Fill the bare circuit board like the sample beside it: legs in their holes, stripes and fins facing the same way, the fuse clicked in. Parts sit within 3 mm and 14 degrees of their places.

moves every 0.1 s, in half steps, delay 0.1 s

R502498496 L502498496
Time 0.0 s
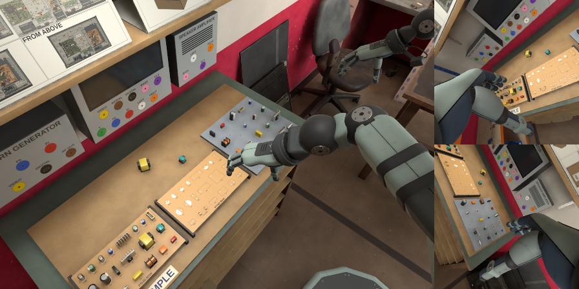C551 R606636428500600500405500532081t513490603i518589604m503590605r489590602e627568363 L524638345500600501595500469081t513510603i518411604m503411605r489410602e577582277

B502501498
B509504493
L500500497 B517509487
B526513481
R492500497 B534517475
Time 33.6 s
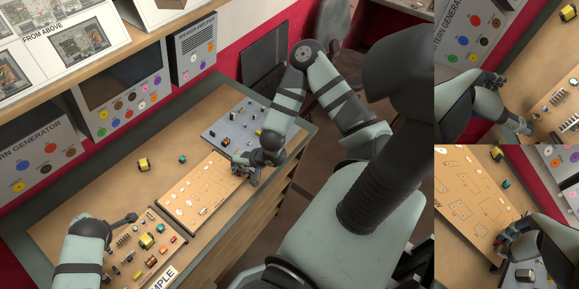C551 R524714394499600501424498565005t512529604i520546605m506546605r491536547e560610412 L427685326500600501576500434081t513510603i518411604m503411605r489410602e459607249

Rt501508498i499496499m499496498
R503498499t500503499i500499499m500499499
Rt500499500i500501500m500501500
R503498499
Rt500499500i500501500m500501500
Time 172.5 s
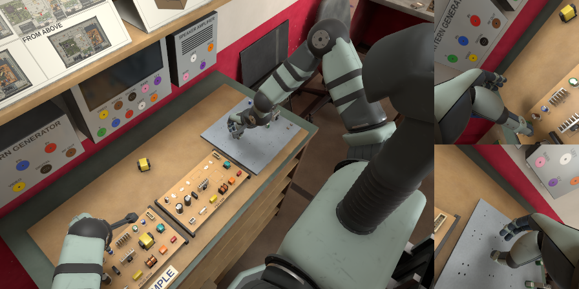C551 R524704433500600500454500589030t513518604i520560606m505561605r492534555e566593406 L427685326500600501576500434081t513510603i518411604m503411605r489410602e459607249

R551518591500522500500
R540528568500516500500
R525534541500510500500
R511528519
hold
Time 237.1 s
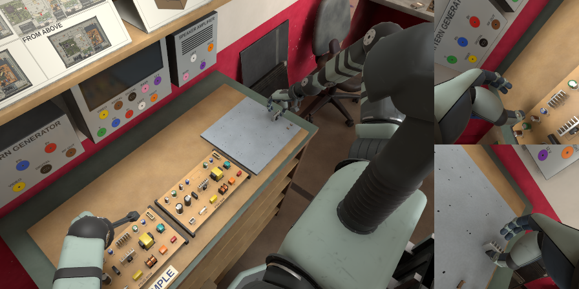C551 R565708463501600499425501566034t512517604i520563605m505563605r492534555e605600416 L427686328500600501576501435044t512489604i520433605m505433606r491466555e457613247

hold
R501498498
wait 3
R499498497
hold
R500498496
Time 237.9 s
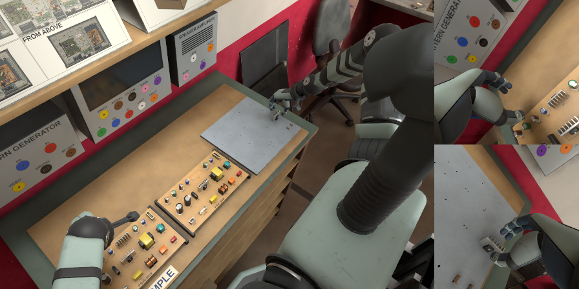C551 R566708464501600499425501566034t512517604i520563605m505563605r492534555e606601416 L427686328500600501576501435044t512489604i520433605m505433606r491466555e457613247

hold
hold
hold
R500510500t501502500i500497500m500497500
R500522500500498500500t501506500i500494500m500493500
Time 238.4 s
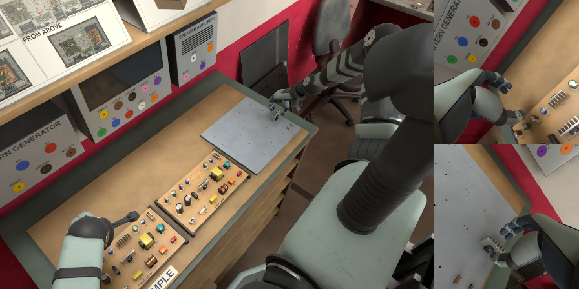C551 R566708464501600500425501566033t512517604i520563605m505562605r492534555e606601416 L427686328500600501576501435044t512489604i520433605m505433606r491466555e457613247

R503524499t500509500i500491500m500491500
R501522498t500510500i500490500m500489500
R499516497t500509500i500495500m500495500
R501510498t500502500i499495500m500495500
Ri499499499m500498499
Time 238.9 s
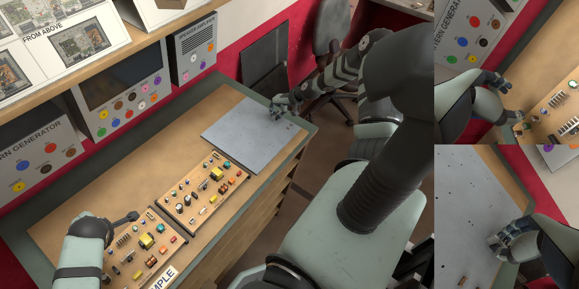C551 R566714464501600499424501565013t512526604i521552605m505552605r492534555e605606418 L427686328500600501576501435044t512489604i520433605m505433606r491466555e457613247

Rt501506498i499496499m500496498r500500498
Rt502513496i499494498m500494497
Rt502514495m500494497r500500497
Rt501514495i499493498m499492497
R501496498m499492497r500500498
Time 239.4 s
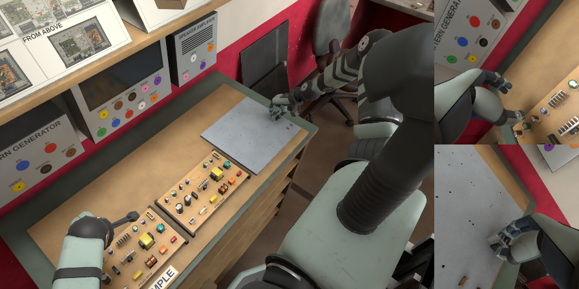C551 R566715464501600499424501565011t513527604i520551605m506551605r492534553e605606419 L427686328500600501576501435044t512489604i520433605m505433606r491466555e457613247

R501482498t501513496r500500498
R500468496500498500500r500500498e508478488
R492452489500490500500
R481444480502478501500r500500498
R462448464502456501500t501509497i499495498m500496498r500500498
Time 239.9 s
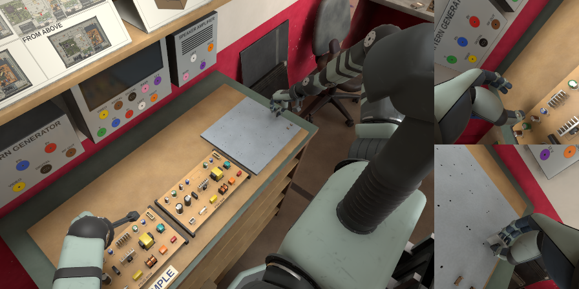C551 R565707463501600499421501561011t512527604i520551605m505550605r492534550e607602416 L427686328500600501576501435044t512489604i520433605m505433606r491466555e457613247

R447462448500438500500
R439476442500430500500r500501498
R437486441499426502500i499496499
R437494441499426502500
R440498440499428502500
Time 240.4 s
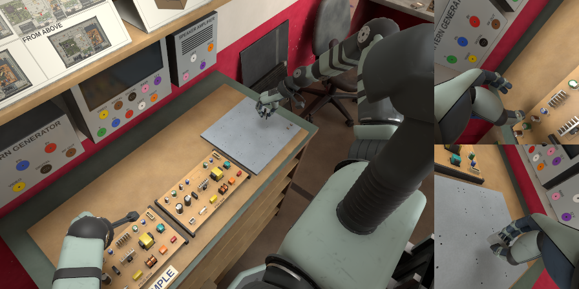C551 R550700449500600500400500506012t512526604i520551605m505550605r492535547e600597414 L427686328500600501576501435044t512489604i520433605m505433606r491466555e457613247

R440498440500428500500i500495499r499501500
R440498440500430500500
R438498439499428502500
R440498440499428502500
R441500443499430502500
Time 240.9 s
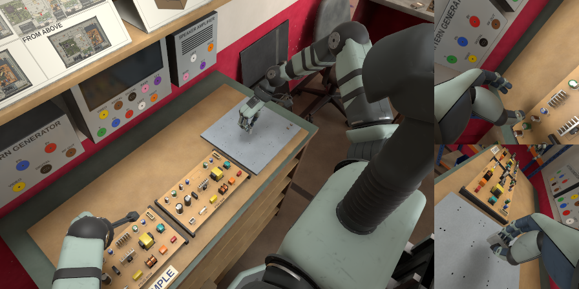C551 R532700434500600499419499442012t512527604i520551605m505550605r491536547e583600415 L427686327500600501576501435044t512489604i520433605m505433606r491466555e457613247

R441500443500430500500
R442498441500428500500
R440498440497428501500i499495498
R441500443497430501500t501510497
R443500444500428500500t501512497i499494498m500494498
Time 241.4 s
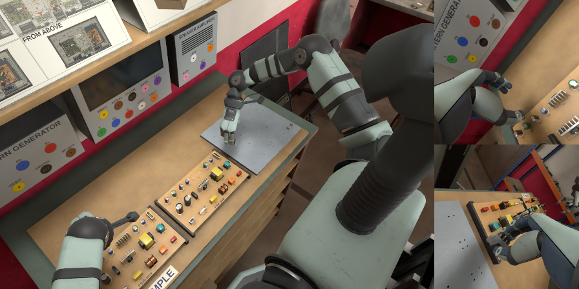C551 R515700418500600498473498404012t512526604i520551605m505550605r491536547e562607412 L427686327500600501576501435044t512489604i520433605m505433606r491466555e457613247

R443498444500428500500t501513496i499493498
R441500443500430500500t501514496m500493498
R441502443499430502500
R443506444500430500500m499493497
R446518447500430500500
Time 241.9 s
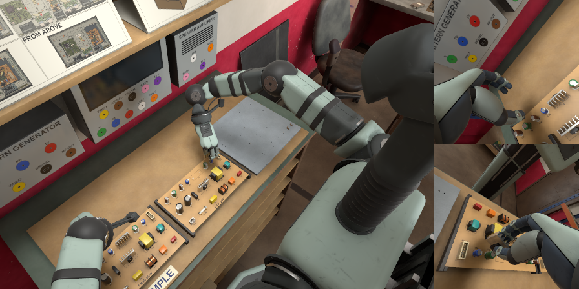C551 R498700403501600498540497408011t512527604i521551605m506550606r491536547e543619403 L427686327500600501576501435044t512489604i520433605m505433606r491466555e457613247

R449528449500436500500t501509497i498495498m499495497
R466534464500456500500m500495498
R483534481500476500500t501510497
R496522494500490500500t501510497m500496498
hold
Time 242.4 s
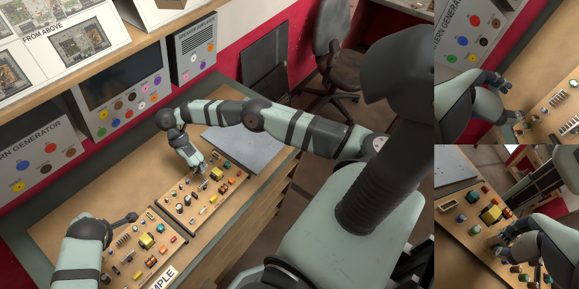C551 R488708393503600498574496433012t512526604i520551605m505550605r491536547e531639390 L427686327500600501576501435044t512489604i520433605m505433606r491466555e457613247

hold
hold
hold
hold
R506498501
R508498502
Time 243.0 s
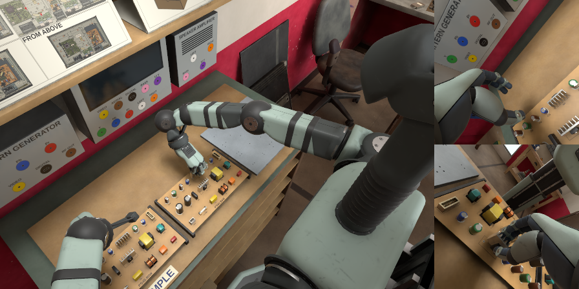C551 R488709393503600498574496433012t512526604i519551605m505550605r491536547e531641389 L427686327500600501576501435044t512489604i520433605m505433606r491466555e457613247

hold
hold
hold
R505498498500496500500
R507500499500490500500
R507502499500484500500
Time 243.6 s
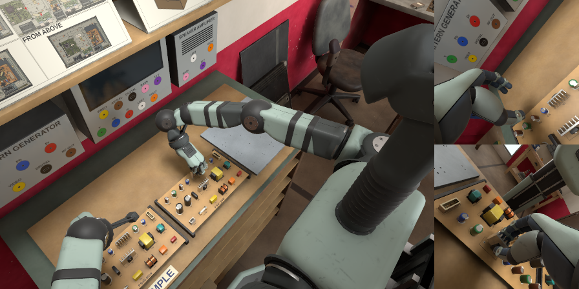C551 R488709393503600498575496434012t512526604i519551605m505550605r491536547e531640389 L427686327500600501576501435044t512489604i520433605m505433606r491466555e457613247

R507502499500482500500
R505502498499488502500
R504504500
R504504500
R505504498
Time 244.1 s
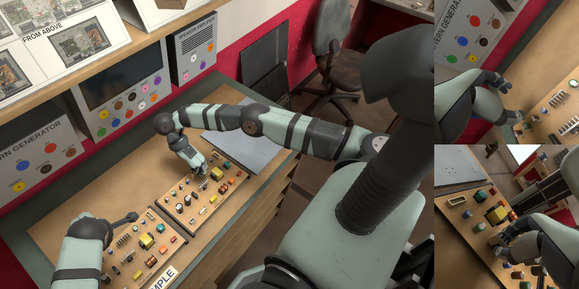C551 R488710393503600498582497443012t512526604i519551605m505550605r491536547e530642387 L427686327500600501576501435044t512489604i520433605m505433606r491466555e457613247

R505502498
R507500499
hold
R504498500
hold
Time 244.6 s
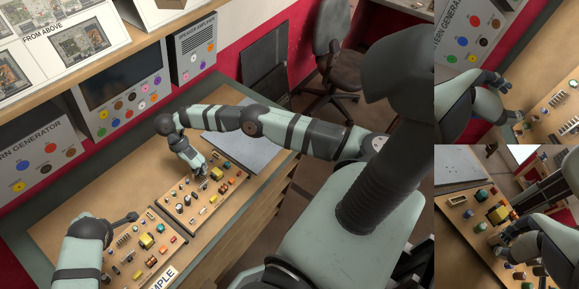C551 R489711393503600498582497443012t512526604i519551605m505550605r491536547e530642387 L427686327500600501576501435044t512489604i520433605m505433606r491466555e457613247

R503500499
hold
R505502498
R505502498
R505504498
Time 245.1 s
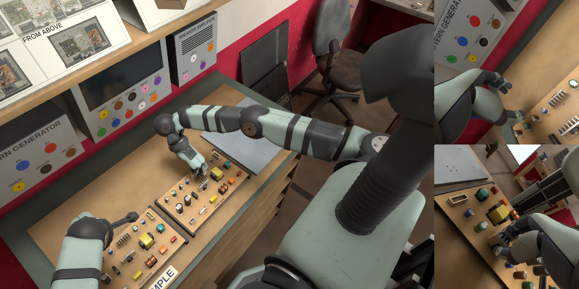C551 R488711393503600498582497443012t512526604i519551605m505550605r491536547e530643387 L427686327500600501576501435044t512489604i520433605m505433606r491466555e457613247

hold
hold
Ri500496499m500497499
R504500500
hold
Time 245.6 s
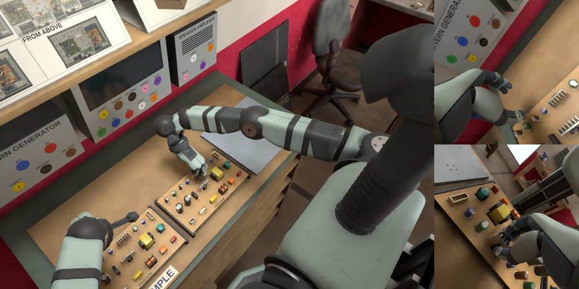C551 R488712393503600498582497443012t512526604i520551605m505550605r491536547e530644387 L427686327500600501576501435044t512489604i520433605m505433606r491466555e457613247

hold
R505498498t500505499i500498499m500498499
Rt500499500i499500500m500499500
Ri500501500m500501500
hold
Rt500499500i500501500m500501500
R504496500i500502500m500502500
Rt500495500i500505500m500505500
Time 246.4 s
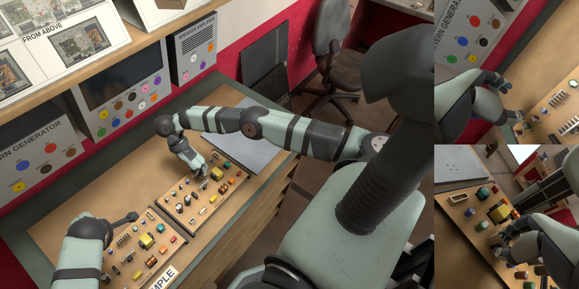C551 R488712393503600498582497443015t512524604i520553605m505552605r491536547e530644387 L427686327500600501576501435044t512489604i520433605m505433606r491466555e457613247

Rt500492500i500509500m500510500r500499504
R505496498t500489500i500511500m500512500r501498505
R505490498t500489500i500510500m500511500r501498506
R505480498t500493500m500507500r500499504
R506468501r500500503
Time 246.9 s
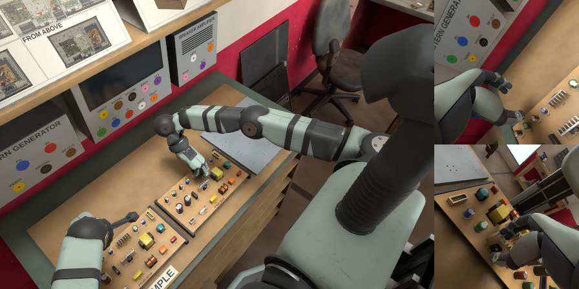C551 R488711393503600498582497443038t512514604i520565605m506565605r492534552e530643387 L427686327500600501576501435044t512489604i520433605m505433606r491466555e457613247

R509452500500502500500
R512436499502508501500i500501500
R522416500502526501500
R534406499500544500500
R545420499500558500500
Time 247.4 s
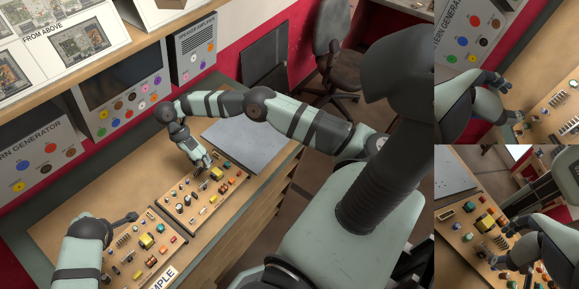C551 R490696393502600499576497436045t512510604i520568605m506568605r492534555e533627391 L427686327500600501576501435044t512489604i520433605m505433606r491466555e457613247

R552442498500566500500
R552462498500570500500
R550474497499572502500
R550484498499570502500e562426505
R552490498500570500500
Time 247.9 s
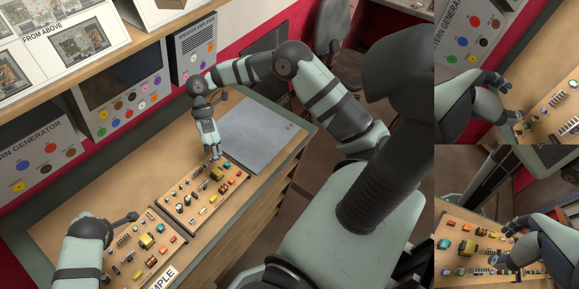C551 R503681393500600498519498402045t512510604i520568605m506568605r492534555e551595396 L427686327500600501576501435044t512489604i520433605m505433606r491466555e457613247

R552494498500570500500
R551496500500572500500
R549498499500572500500
R549500499500570500500
R549500499501570498500
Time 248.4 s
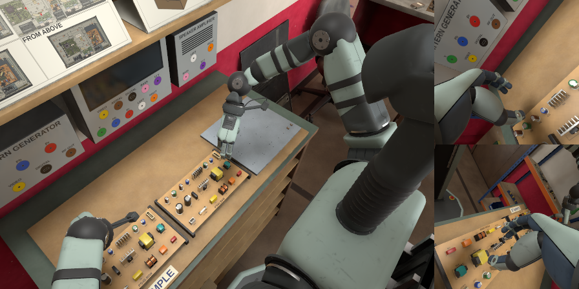C551 R515680393500600499459499409045t512510604i520568605m506568605r492534555e565583395 L427686327500600501576501435044t512489604i520433605m505433606r491466555e457613247

R551500500501572498500
R551502500501572498500
R548502501501568498500
R544504501502562501500
R536506499502552501500
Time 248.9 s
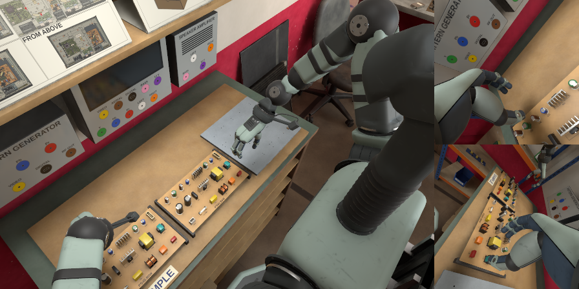C551 R528681393501600499412501453045t512510604i520568605m506568605r492534555e580573390 L427686327500600501576501435044t512489604i520433605m505433606r491466555e457613247

R522506500501530498500
R508502502501510498500
hold
hold
hold
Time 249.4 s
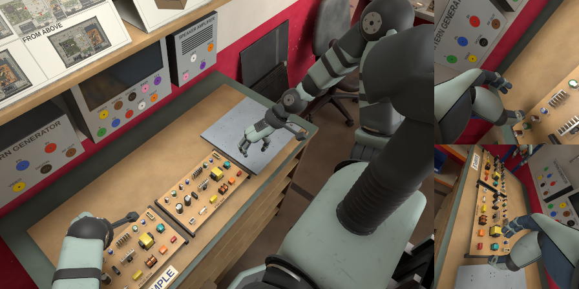C551 R533682393501600500403501477045t512510604i520568605m506568605r492534555e583571388 L427686327500600501576501435044t512489604i520433605m505433606r491466555e457613247

hold
hold
R501500498
hold
hold
hold
